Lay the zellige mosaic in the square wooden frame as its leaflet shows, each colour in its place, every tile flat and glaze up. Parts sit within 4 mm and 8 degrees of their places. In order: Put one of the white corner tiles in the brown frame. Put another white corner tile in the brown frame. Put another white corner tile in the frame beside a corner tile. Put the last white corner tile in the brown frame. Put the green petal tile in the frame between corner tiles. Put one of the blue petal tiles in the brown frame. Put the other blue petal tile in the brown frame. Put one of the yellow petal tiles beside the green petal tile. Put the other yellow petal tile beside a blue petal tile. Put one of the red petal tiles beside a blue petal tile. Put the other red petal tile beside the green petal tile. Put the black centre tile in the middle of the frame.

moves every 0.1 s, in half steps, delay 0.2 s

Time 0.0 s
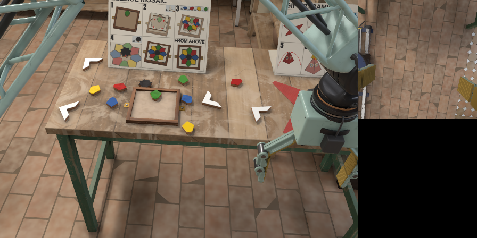C545 R576668369500600500600500495176e484515343

hold
B505500500
B517500500
B532500500
B542500500
B542500501
B532500501
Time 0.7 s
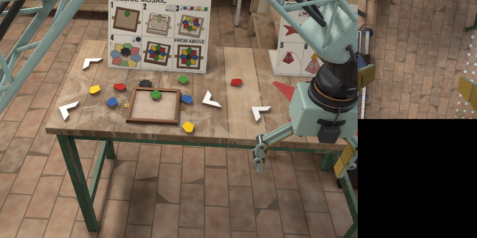C545 R577668378500600501600500494176e484514349

B516500500
hold
hold
hold
hold
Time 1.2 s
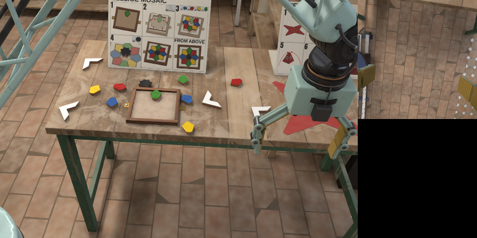C545 R577668390500600499600500495176e485515364

hold
R501508520500500500460
R500520544500498500460
R503532573500496500460
R504538588500496500500
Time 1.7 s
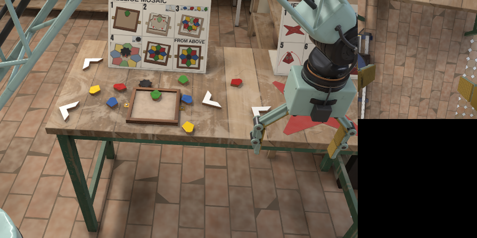C545 R577669392500600500600500495176e485515364

R504542598502496499460
R503542597502496499460
R503540597502496499460
R504542598503496497460
R504544598503496497460
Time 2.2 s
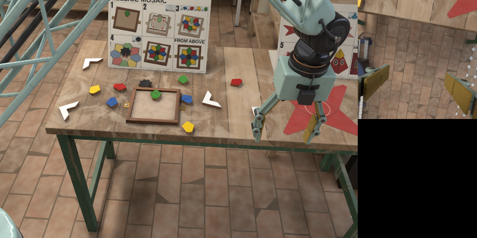C545 R578680417499600499600501498121e491524378

R504542598503496497460
R504542598503496497460
R503542597504496499469
R504542596504496499500
R506544597503496497500
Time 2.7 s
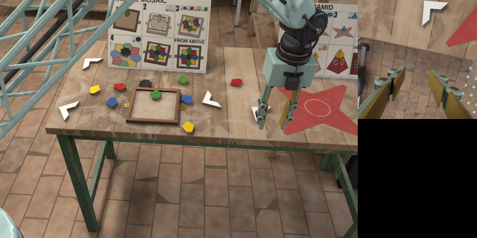C545 R578691443499600498600501502049e495537395

R504542598503496497500
R504542598503496497500
R505540590505496496500
R504536580505496496500
R503526560
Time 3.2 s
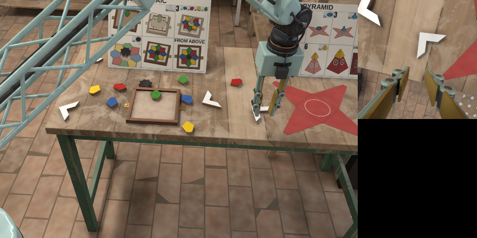C545 R579702469499600498600501506040e498553412

R503518544504498499500
R502508524
hold
hold
hold
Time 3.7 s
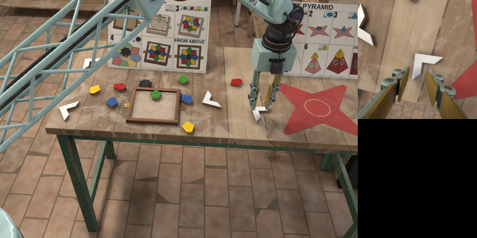C545 R579708482499600499600501507040e498564421

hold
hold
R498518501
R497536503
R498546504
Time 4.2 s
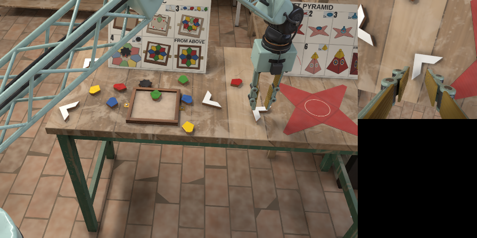C545 R579708482500600500600500507040e498563420

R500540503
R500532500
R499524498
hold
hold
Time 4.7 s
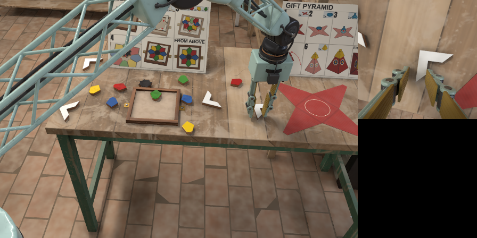C545 R579719482499600500600501507040e500569422

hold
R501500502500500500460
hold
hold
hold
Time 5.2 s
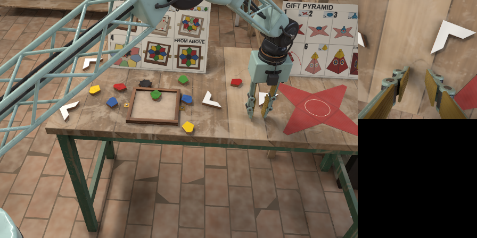C545 R579719482500600500600500507033e500569423

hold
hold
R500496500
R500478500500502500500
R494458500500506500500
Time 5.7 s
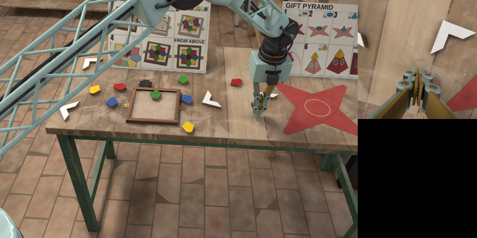C545 R579719482500600500600500507000e500569423

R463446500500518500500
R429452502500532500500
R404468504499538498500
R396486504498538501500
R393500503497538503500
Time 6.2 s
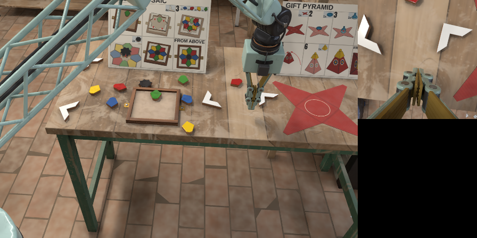C545 R569708482501600501600499490000e494558421

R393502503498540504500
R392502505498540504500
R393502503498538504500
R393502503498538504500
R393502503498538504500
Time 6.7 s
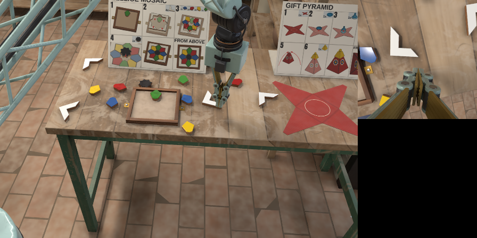C545 R540708483502600501589499455000e479542424

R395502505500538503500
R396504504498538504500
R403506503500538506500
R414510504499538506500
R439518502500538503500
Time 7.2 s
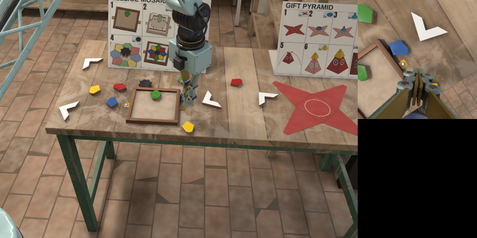C545 R512709483502600500567499426000e464532427

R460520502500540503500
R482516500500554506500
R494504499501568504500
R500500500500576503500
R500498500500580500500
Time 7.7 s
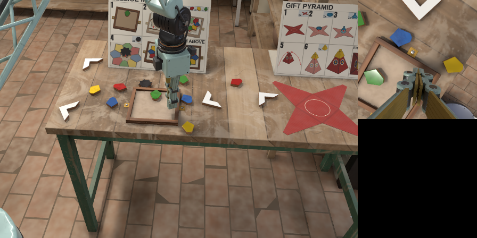C545 R500712484501600500529500404000e458530430

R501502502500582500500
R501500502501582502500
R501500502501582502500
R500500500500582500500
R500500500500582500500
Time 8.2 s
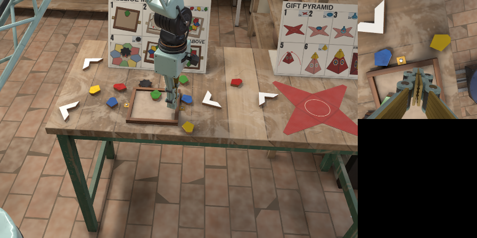C545 R500712484500600500454500411000e458531430

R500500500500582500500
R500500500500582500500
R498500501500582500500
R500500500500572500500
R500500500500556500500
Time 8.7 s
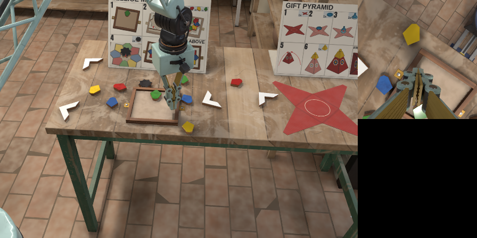C545 R500712484500600500405500469000e458531430

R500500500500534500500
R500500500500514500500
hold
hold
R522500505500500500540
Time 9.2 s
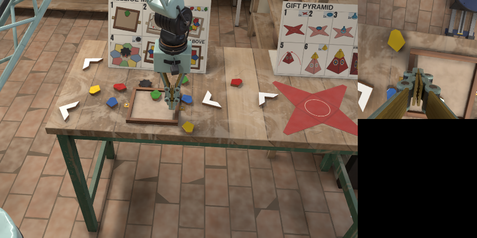C545 R500712484500600500400500505000e458531430

R547500510
R575500515500502500500
R595500520
R606500524500504500500
R607502522
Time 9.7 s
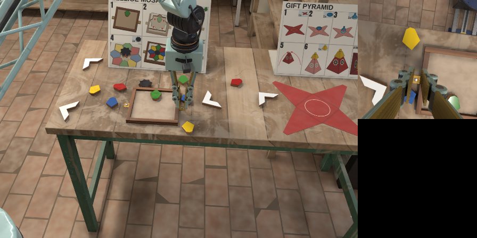C545 R511712486500600500400500506023e463534430

R606500524503504497500
R605500522502504496500
R605500522502504496500
R606502524502504496500
R607502522502504496500
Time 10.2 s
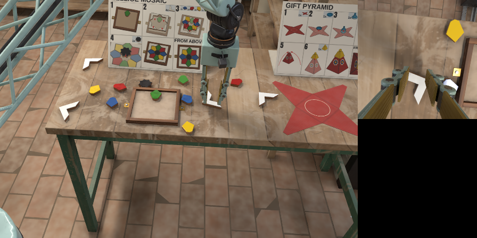C545 R540712493498600499400498510040e477548431

R607502522
R606502524503504495500
R604502525503504495500
R599502522502504496500
R586502519
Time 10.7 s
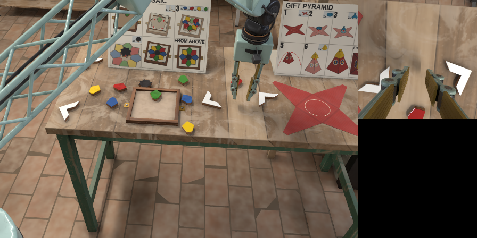C545 R568711499498600499401498513040e491567432

R568502516503502495500
R549502511
R526502507
R508502504
hold
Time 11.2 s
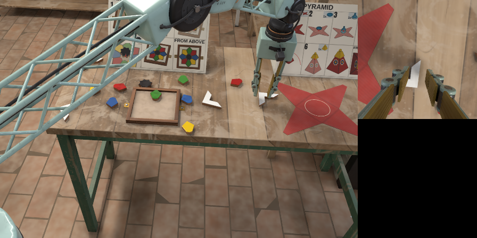C545 R587711503498600499401498515040e502587432

hold
R501520502500498497500
R501540502500496500500
R501542502500496500500
R501524502
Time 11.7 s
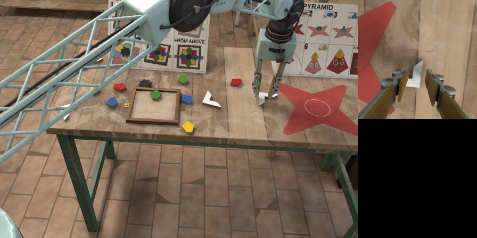C545 R587714504500600500401500514040e502588433

R498508501
hold
hold
R500498500500500500460
hold
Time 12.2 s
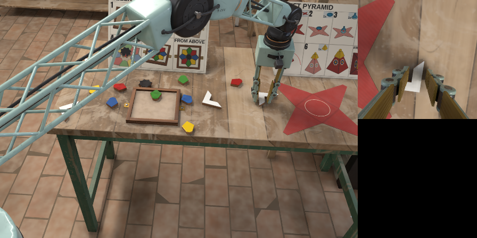C545 R587719504500600500401500513040e503592433

hold
hold
hold
hold
hold
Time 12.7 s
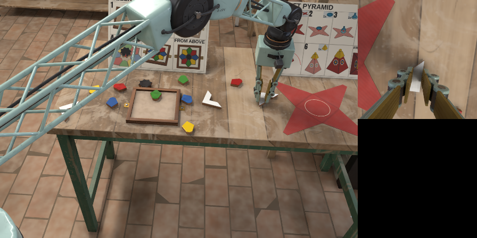C545 R587719504500600500401500513021e502592433

hold
R500476500
R493454501
R459442501
R423452502500498500500
R398466499
R391484500
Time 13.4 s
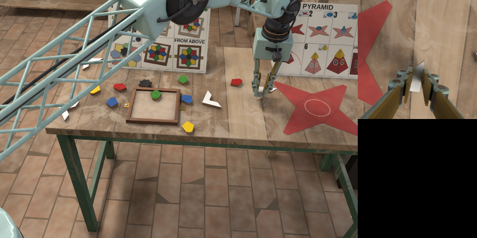C545 R582711504500600501401500513021e500583432

R386498501495498504500
R388500500
R389500502498498504500
R389500502498498504500
R386500501
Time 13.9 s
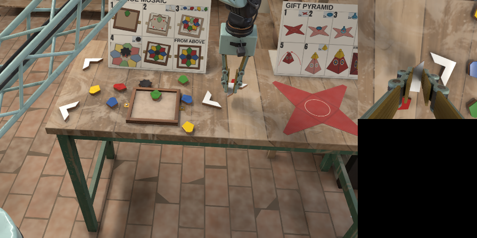C545 R552708504502600501401502511021e483558434

R386500501498498504500
R389500502498496504500
R389500502
R388502500
R389502502498498504500
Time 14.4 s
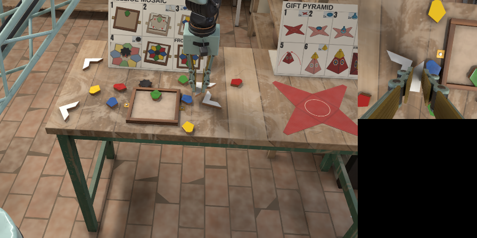C545 R521708504502600501400502509021e467543436

R388500503
R388500503498498504500
R389502502498498504500
R392502502498498504500
R398506502498498504500
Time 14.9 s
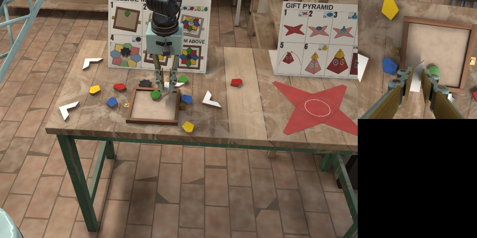C545 R491708504502600501400502507021e451534439

R409510503
R434516503
R459520501
R481516503501498504500
hold
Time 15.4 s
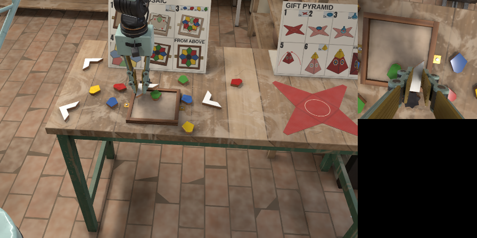C545 R468711504502600500400502506021e437530442

R502498499
hold
hold
hold
R498502501
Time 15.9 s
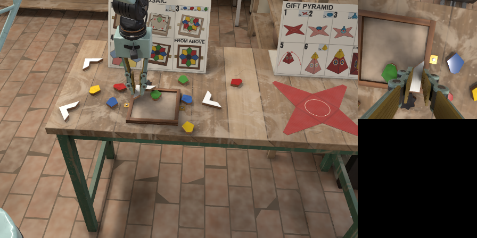C545 R466712504500600500400500505021e437530443

R498504501
R500514503
R500522500
R500522500
R500514500
R500506500
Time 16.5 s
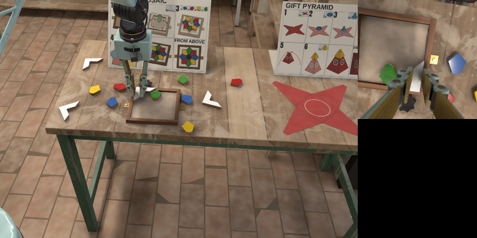C545 R466716504500600500400500505021e437532445

hold
hold
R500500500500500500510
R500500500500500500508
hold
hold
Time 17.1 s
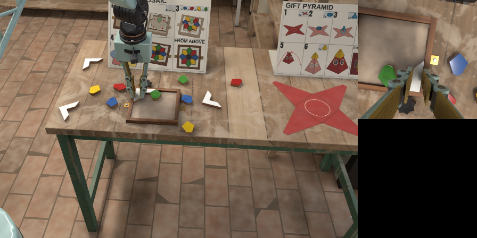C545 R466717504500600500400500505021e438534446

R500496500
R503478500500502500500
R510460499500504500511
R543456501500506500500
R576464504500510500500
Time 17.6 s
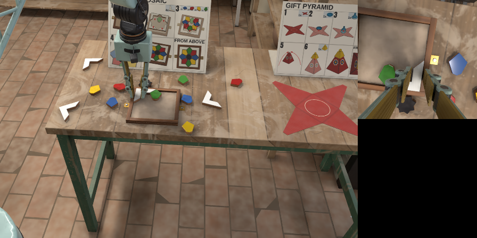C545 R466715504500600500400500506029e437532445

R598480504498512501500
R603494502500512500500
R608504504500512500500
R608504504500512497500
R605504504500512497500
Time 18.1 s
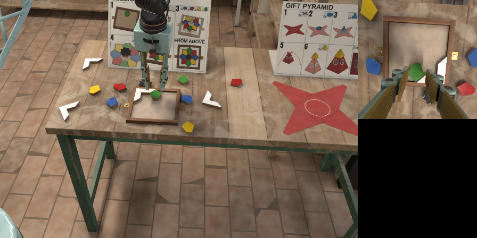C545 R486707505499600500401499514040e447532440

R603502502500512497500
R606504502502512496500
R603504505502512496500
R595508504502512496500
R585512502500510497500
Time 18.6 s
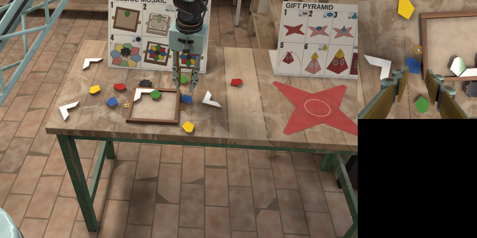C545 R514708506498600499403499526040e463542438

R564516501502508496500
R543518501
R520512502502502496500
hold
hold
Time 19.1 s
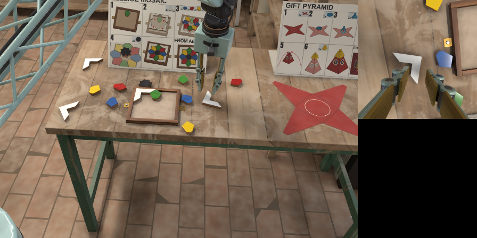C545 R534711507498600500406499533040e474553438

R497498500500500497500
hold
R498504501
R501522502
R500538500
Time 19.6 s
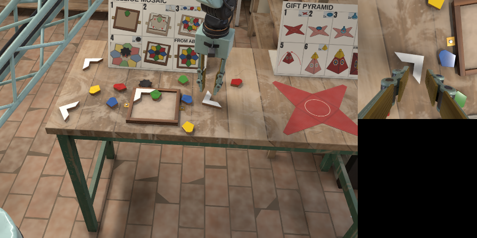C545 R535711507500600500406500534040e474553438

R500538500
R498522501
R500508500
R500504500
hold
